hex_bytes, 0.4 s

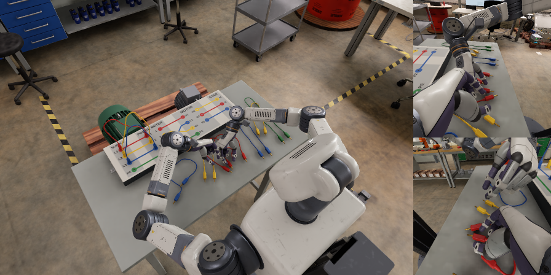R 131 1017 608, 29 77 -58, -89 0 -45, 13, tips 15 27 124, 15 67 125, 7 44 73, -10 40 66, -21 39 60. L 58 945 570, 52 76 -39, -61 0 -79, 13, tips 14 -27 124, 15 -67 125, 6 -43 74, -10 -40 66, -21 -39 60. Base. Camera 1043, 2 81 59, 100 -2 0

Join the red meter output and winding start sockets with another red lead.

7CB80E87E800800800DBA800800800800800800800800800800800800800800800800800800800800800DC3800800800800800800800800800800800800800800800800800800
